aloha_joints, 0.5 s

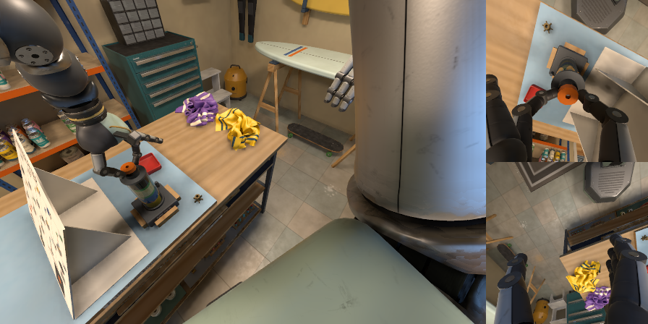R joints 150 -10 98 108 70 56 76, 347 -502 362, 0 0 -100, 0 100 0, 126, tips 0 -75 145, 23 74 147, 0 74 147, -23 74 147. L joints 134 15 -121 98 -66 39 118, 522 70 235, 1 0 -100, -62 78 0, 28, tips 0 25 145, 23 -101 130, 0 -20 146, -23 -101 130. Torso joints 724. Base. Camera 122 -40 579, 57 -33 -75, -50 -87 0
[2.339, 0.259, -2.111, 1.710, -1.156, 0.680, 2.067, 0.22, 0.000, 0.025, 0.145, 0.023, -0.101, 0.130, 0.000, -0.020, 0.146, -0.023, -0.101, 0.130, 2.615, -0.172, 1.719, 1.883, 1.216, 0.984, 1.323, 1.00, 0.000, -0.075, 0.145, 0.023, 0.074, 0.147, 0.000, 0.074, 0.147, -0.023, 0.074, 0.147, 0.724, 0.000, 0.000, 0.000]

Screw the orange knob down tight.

[2.453, 0.196, -2.279, 1.746, -0.934, 0.754, 0.976, 0.09, 0.000, 0.008, 0.139, 0.023, -0.089, 0.140, 0.000, 0.004, 0.136, -0.023, -0.089, 0.140, 2.615, -0.170, 1.720, 1.881, 1.216, 0.984, 1.324, 1.00, 0.000, -0.075, 0.145, 0.023, 0.074, 0.147, 0.000, 0.074, 0.147, -0.023, 0.074, 0.147, 0.724, 0.000, 0.000, 0.000]
